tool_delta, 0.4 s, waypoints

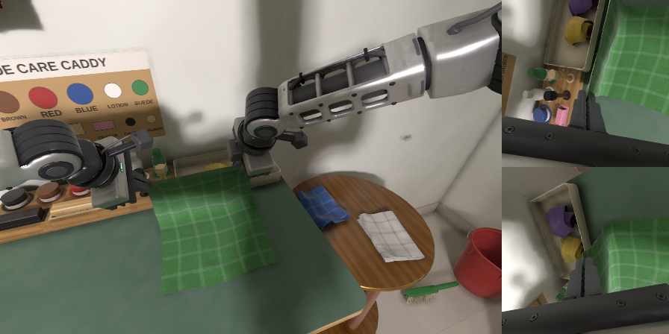R -15 331 443, -18 85 50, 27 53 -80, 2. L -220 332 377, 16 80 58, 28 53 -80, 2. Base. Head -10 37. Camera 1265, 0 60 80, 100 0 0

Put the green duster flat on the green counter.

R509615490504500500501 L509610497504500501501 B500500500
